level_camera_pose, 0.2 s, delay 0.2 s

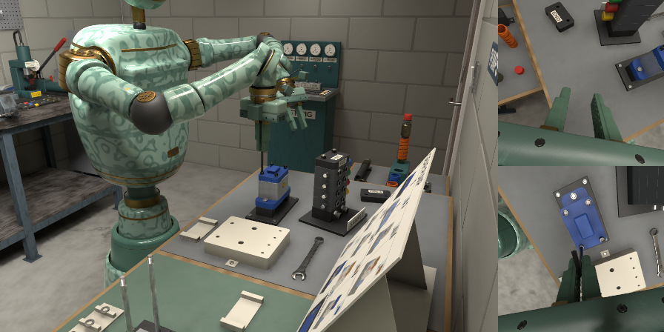R 34 315 973, 0 100 0, 81 0 -59, 5. L 156 330 1227, 30 82 -49, -85 0 -52, 30. Base. Camera 506, 0 35 93, 100 0 0
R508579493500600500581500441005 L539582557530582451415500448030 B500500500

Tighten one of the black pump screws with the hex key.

R509579493500600500500500400000 L539583557
